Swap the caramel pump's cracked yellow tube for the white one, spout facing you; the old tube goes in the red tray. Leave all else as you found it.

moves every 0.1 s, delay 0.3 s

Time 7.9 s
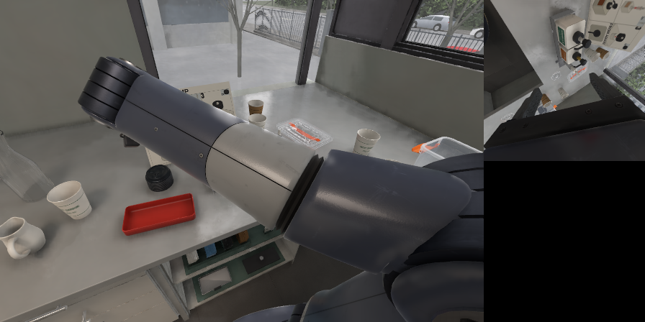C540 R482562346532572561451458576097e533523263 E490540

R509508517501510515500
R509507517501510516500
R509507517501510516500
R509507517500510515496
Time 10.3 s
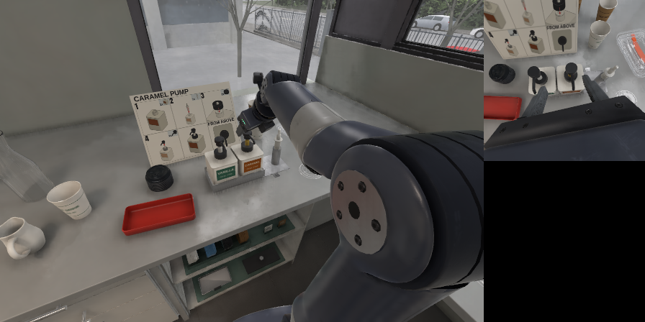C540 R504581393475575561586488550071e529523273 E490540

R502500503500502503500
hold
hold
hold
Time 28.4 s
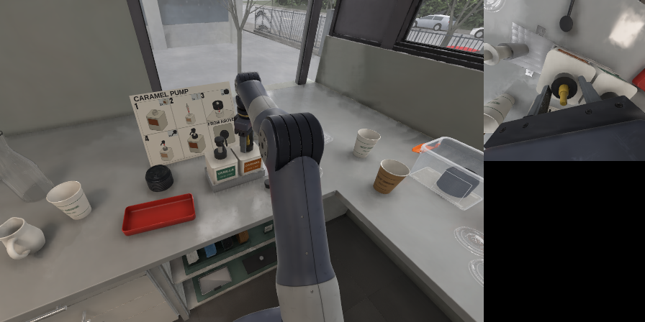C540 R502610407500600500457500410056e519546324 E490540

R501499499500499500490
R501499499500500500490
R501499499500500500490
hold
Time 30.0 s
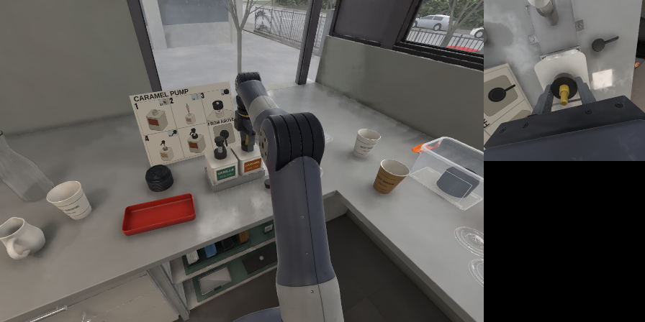C540 R502610407500600500562500421045e519546324 E490540

R501499499500448499500
R501499499500448500500
R501499499500448499500
R500498499500448499500
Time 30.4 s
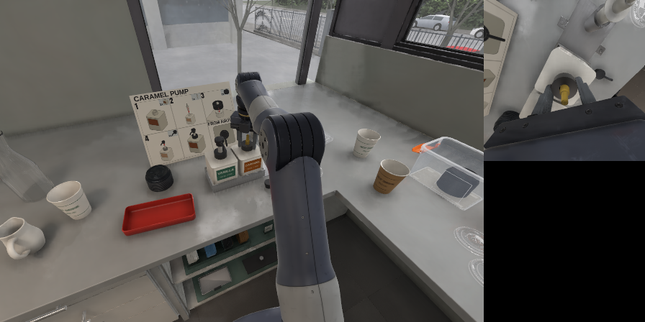C540 R502610407500600500599500488045e519546324 E490540

R501499499500448499500
R501499499500448499500
R501499499500448499500
R501499499500448499500
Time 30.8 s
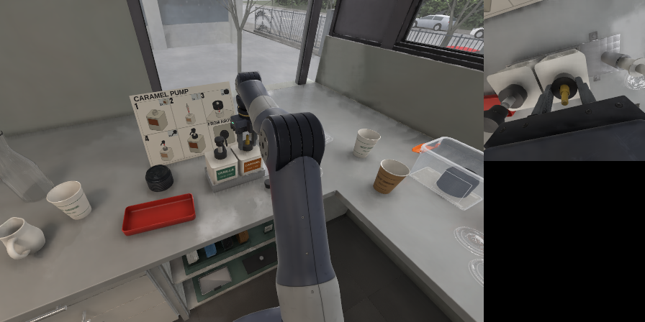C540 R502610407500600500579500562045e519546324 E490540

R501499499500448500500
R501499499500449500500
R500499499501448500500
R500499499501448499500
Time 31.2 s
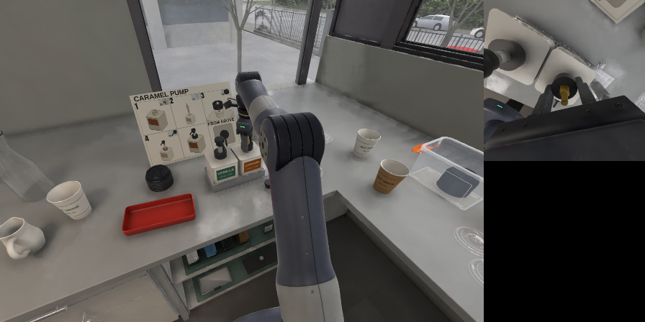C540 R502610407500600500521500598045e519546324 E490540

R500499499500448499500
R501499499500448500500
R501499499500447500500
R501499499500449500500
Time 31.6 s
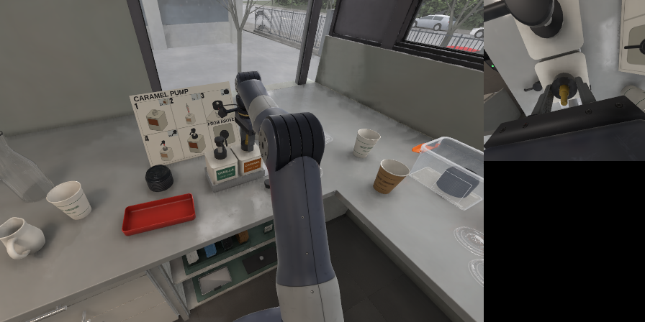C540 R502610407500600500439501579045e519546324 E490540

R500499499500452500511
R500499499500470500500
hold
hold
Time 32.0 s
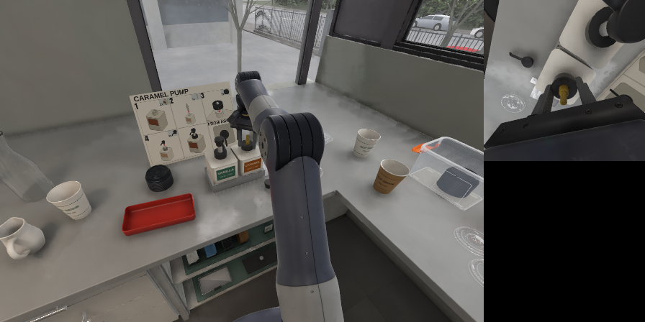C540 R502610407500600499401500515046e519546324 E490540

R501499499501504500500
R501499499501522500500
R501499499500541501500
R501499499500550501500
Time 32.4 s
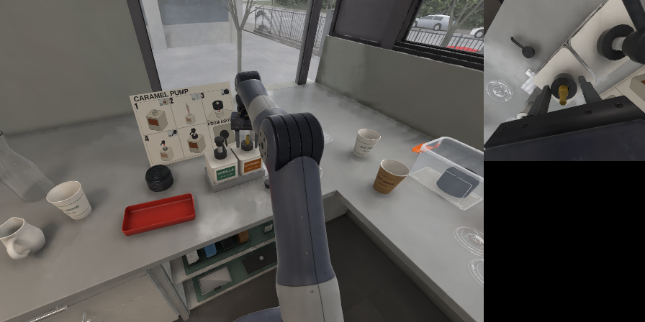C540 R502610407500600500400500507056e519546324 E490540

R501499499500552500500
R500499499500551500500
R500500499500551500500
R501499499500552500500
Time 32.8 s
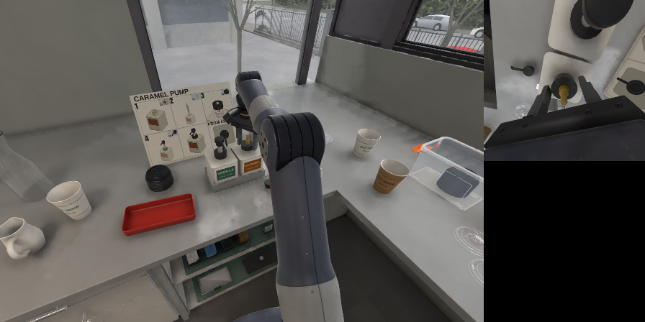C540 R502610407500600500428500570056e519546324 E490540

R501499499500552500500
R501499499501552500500
R501499499501551500500
R501499499500552501500
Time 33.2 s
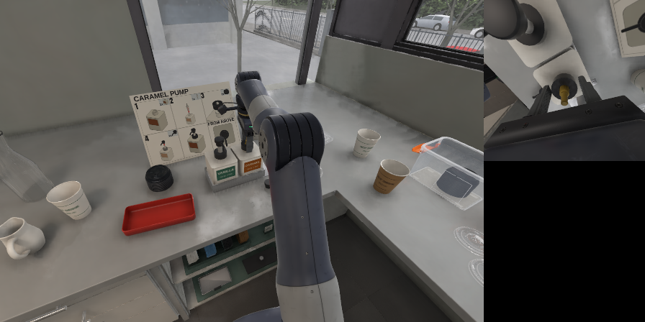C540 R502610407500600500498500600056e519546324 E490540

R501499499500552501500
R500499499500552500500
R500499499500552500500
R501500499500552500500
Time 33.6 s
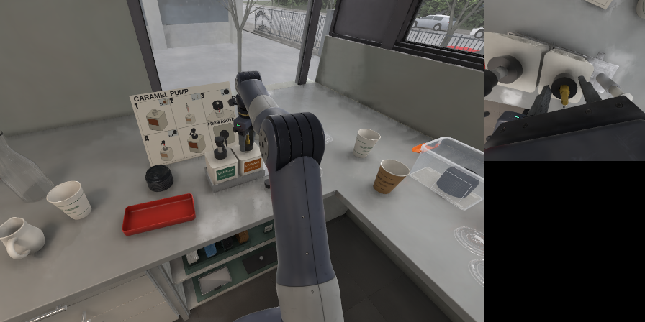C540 R503610407500600500569500573056e519546324 E490540

R501499499500553501500
R500499499501552501500
R501499499501551500500
R501499499500552500500
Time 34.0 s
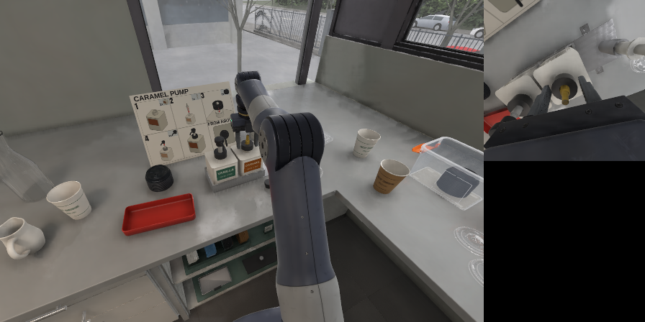C540 R502610407500600500600500501056e519546324 E490540

R501499499500552500500
R501499499500552501500
R500499499500552501500
R500499499500552500500
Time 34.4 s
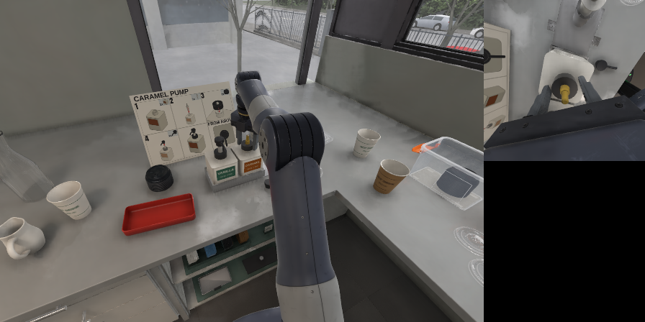C540 R503610407500600500579500438056e519546324 E490540

R500499499500551500500
R501499499501551500500
R501499499501548500500
R501499499500531500500
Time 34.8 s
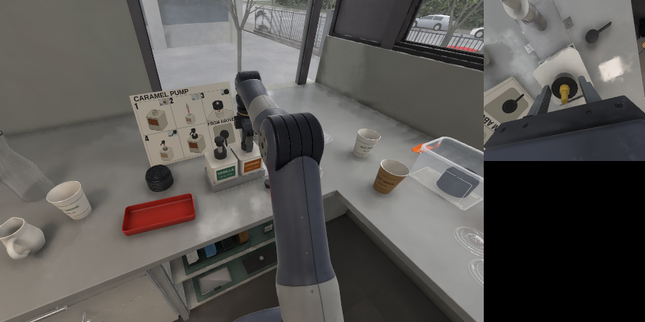C540 R502610407500600499502499400056e519546324 E490540

hold
hold
R500499498501500500460
R500499498501500500460
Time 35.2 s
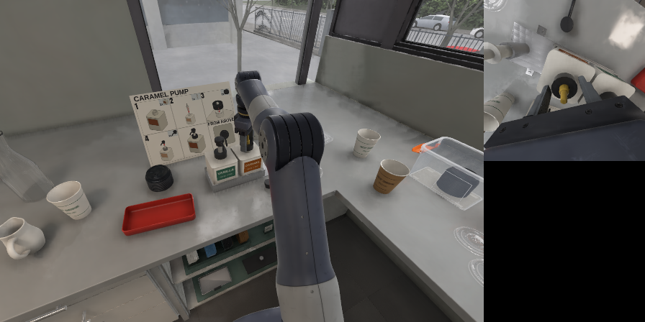C540 R503610407500600500457500410056e519546324 E490540

R501499499500499500460
R501500499500499500490
R501499499500500500490
R501499499500500500490
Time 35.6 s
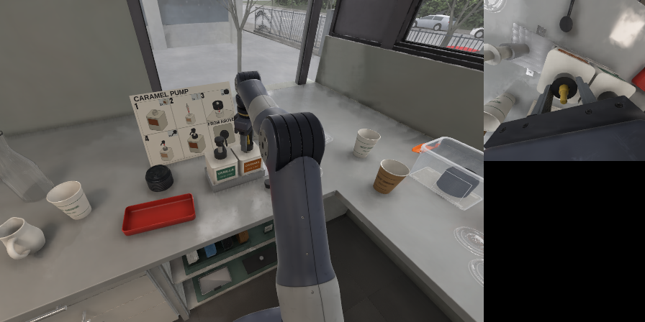C540 R502610407500600500457500410047e519546324 E490540

hold
hold
hold
hold
R500499499500479500500
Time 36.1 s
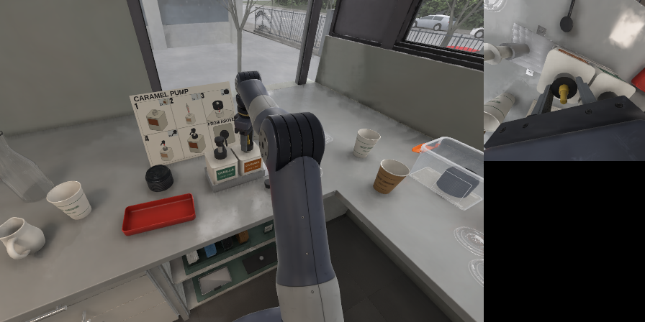C540 R503610407500600500457500410046e519546324 E490540

R500499499500458500500
R501499499500451500500
R501499499500449500500
R501499499500449500500
R501499499500449499500
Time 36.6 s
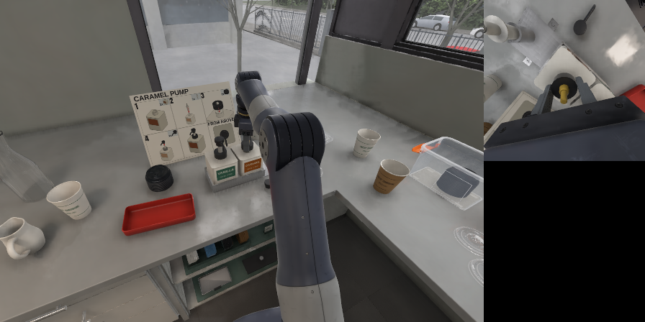C540 R502609407500600500506500400046e519546323 E490540

R501499499500450499500
R501499499500450499500
R501499499500450499500
R501499499500449499500
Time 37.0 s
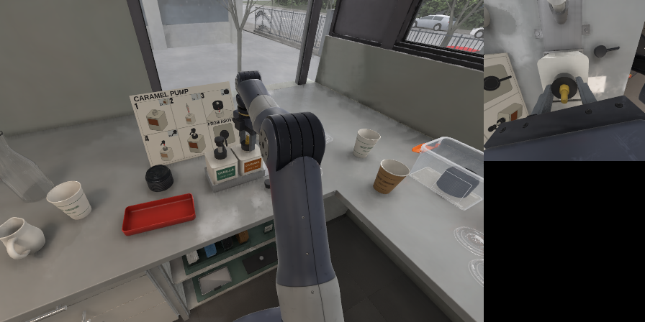C540 R502609407500600500574500432046e519545323 E490540

R501499499500449499500
R501499500500450499500
R501499500500450499500
R501499499500450499500
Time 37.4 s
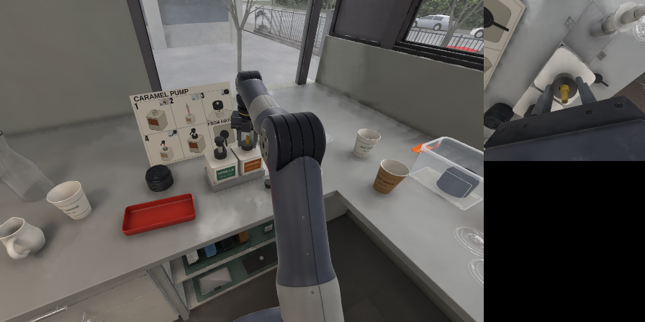C540 R502609407499600500600501493046e519545323 E490540

R500499499501450499500
R500499499501448499500
R501499500500449499500
R501499500500449499500
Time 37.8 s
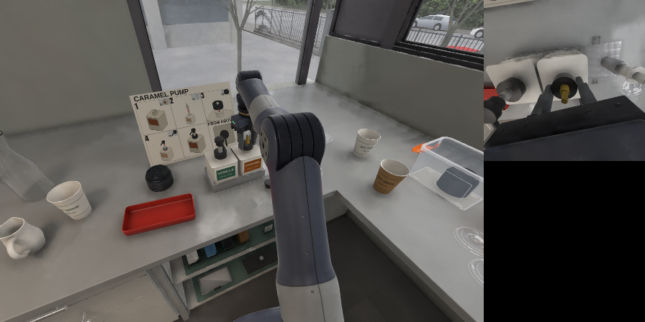C540 R502609407499600500571501571046e519546324 E490540

R501500500501450500500
R500499499501450500500
R500499499501449500500
R500499499501452500500
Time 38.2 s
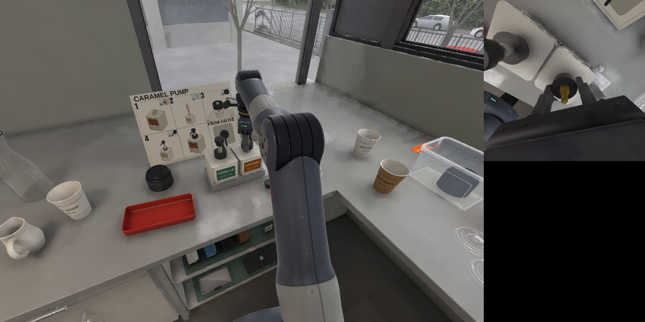C540 R502609407500600499511501599046e519546324 E490540

R500497499501470500500
R501495499500490500500
R501493499
R501494499500500500500
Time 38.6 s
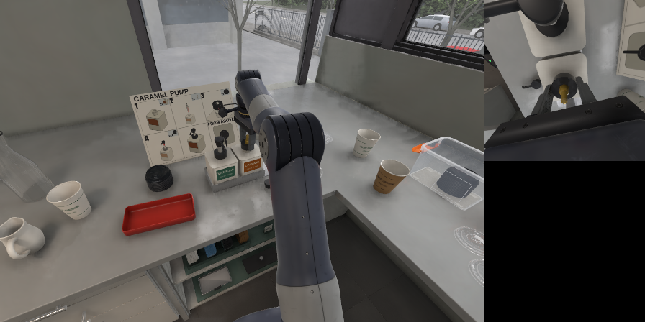C540 R502609407500600500442500581046e519546323 E490540

hold
R500498499
hold
hold
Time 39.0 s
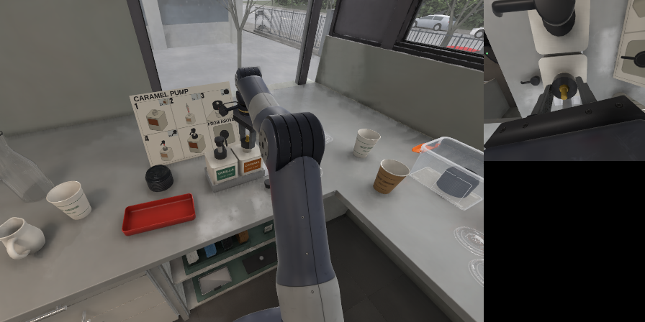C540 R502607407500600500441500581046e519546324 E490540

R501495499500503500500
R501490499500506500500
R501483499500511500500
R501478498500515500500
R501475497500518500500
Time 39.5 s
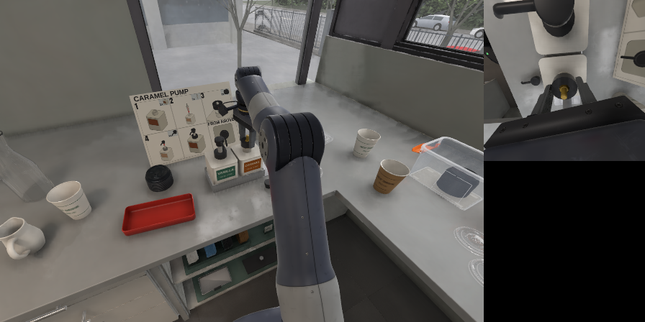C540 R502606407500600500442500582046e519546324 E490540

R501476493500518500500
R503484479500518500500
R504493464500519500500
R505497454500519501500
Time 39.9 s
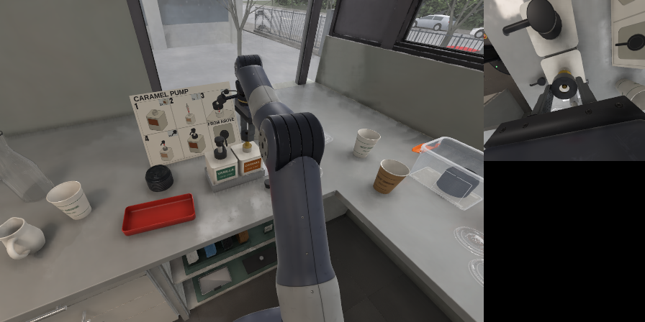C540 R502596406500600500464500593046e519545323 E490540

R505499453500519501500
R505501454500518500500
R505504456500518500500
R505510464499519500500
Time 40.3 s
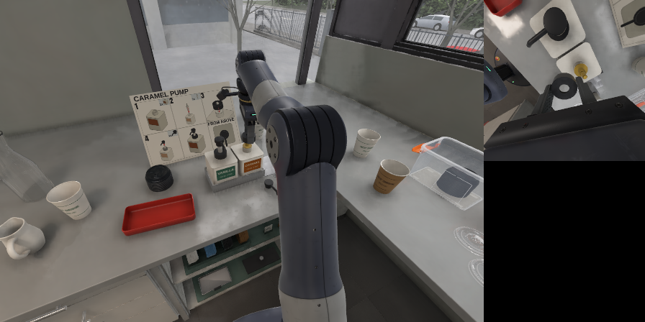C540 R504593391500600500492500600046e522533305 E490540

R504518471499519500500
R502528482500518500500
R501536489500518500500
R501543495500519500500
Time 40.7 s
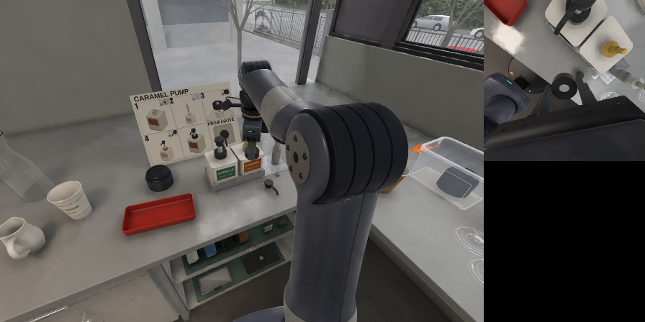C540 R506597374500600500521500598046e525527291 E490540

R501547499500519500500
R501548500500517500500
R500548500500514500500
R500547500500508501500
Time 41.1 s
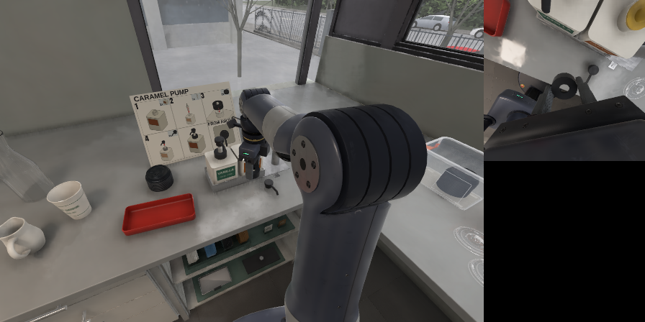C540 R506614370500600500548500588046e524527292 E490540

R500543500501503501500
R501530500501501500500
R501517499500500500514
R501506499
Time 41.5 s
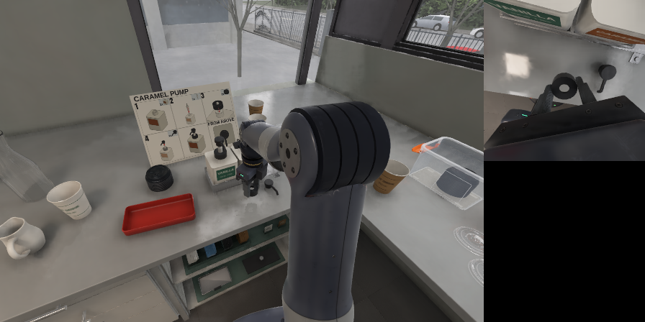C540 R506632370500600499562500579046e523530299 E490540

hold
R500499500
hold
hold
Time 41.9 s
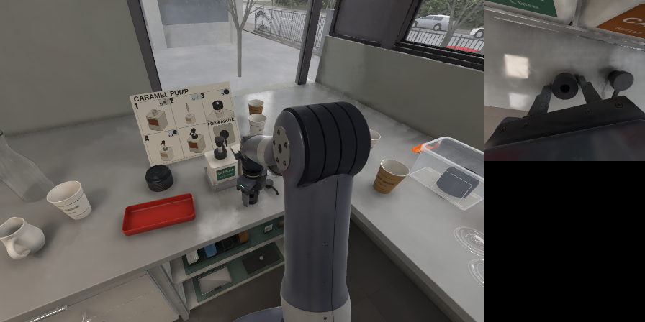C540 R506642369500600500562500578060e522532303 E490540

hold
R501493499
R501485500501500500500
R500476503504502502500
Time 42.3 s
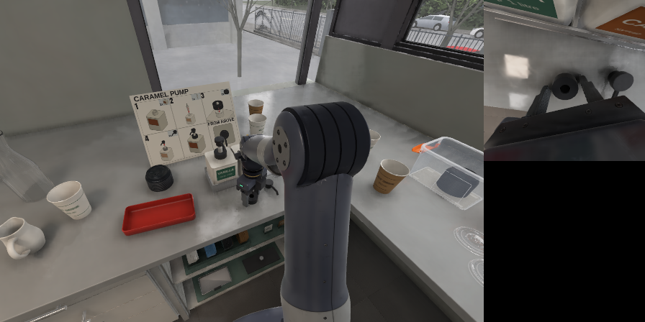C540 R506642370500600500562500578060e522532303 E490540

R499470506506505505496
R498466509509507507500
R498467512511508509496
R498467513512509509500
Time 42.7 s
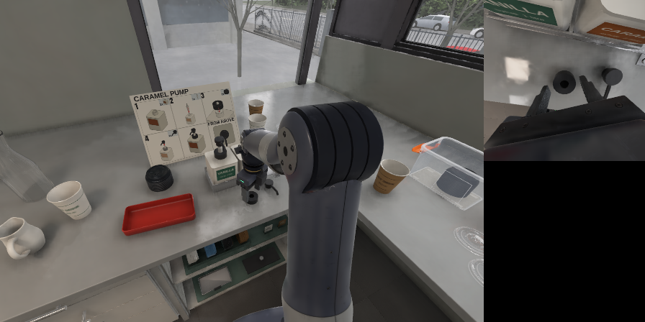C540 R506632371496600505565499576058e523529297 E490540

R498467513512509509500
R498468514512509510500
R499470516512508509496
R499474518512508509500
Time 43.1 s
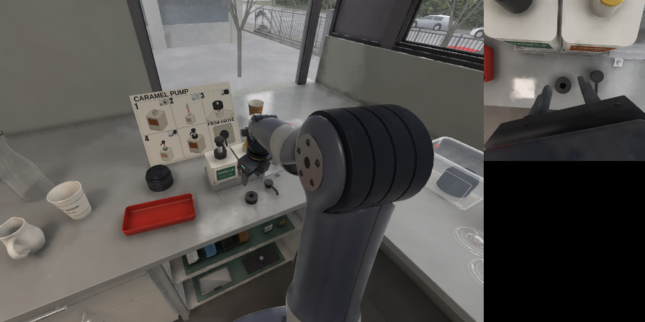C540 R505618377486596523575495566054e527526287 E490540

R499477520513509509496
R500483523513509509500
R501490526512508510495
R502497530512508510500
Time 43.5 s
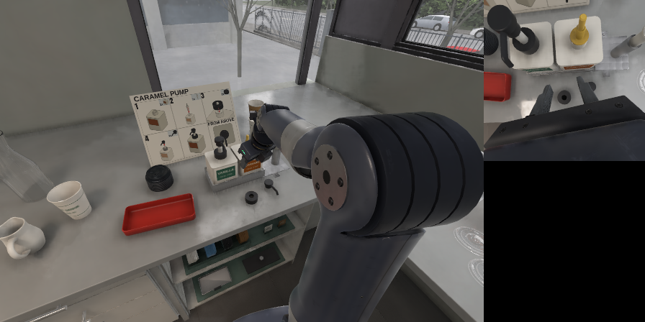C540 R504607384478589540582495556047e528525282 E490540

R502501533512508508497
R498502531509507506500
R495502528505504504500
R494502522
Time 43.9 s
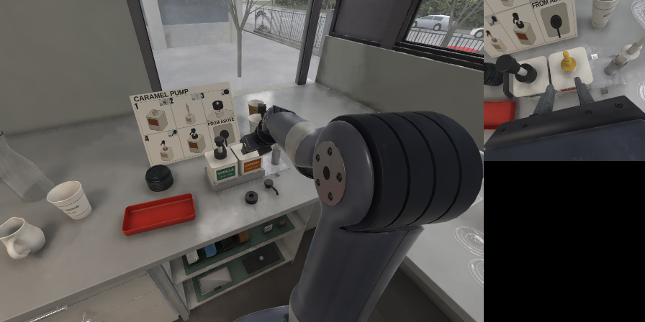C540 R504604398472575560590498543038e528525286 E490540

R495501515501500501500
R497500507
R499499501501500500497
R500499499501500500497
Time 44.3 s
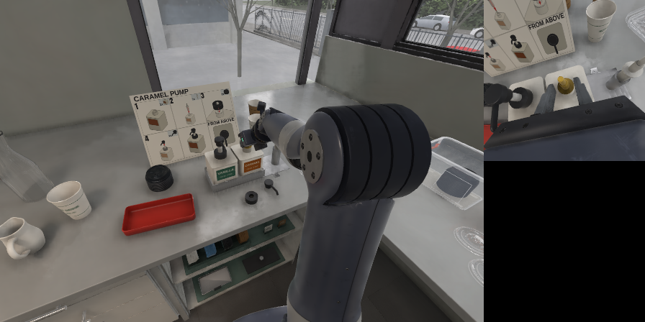C540 R502605407472571564592500540038e527527292 E490540

R500499499500500500500
hold
hold
hold
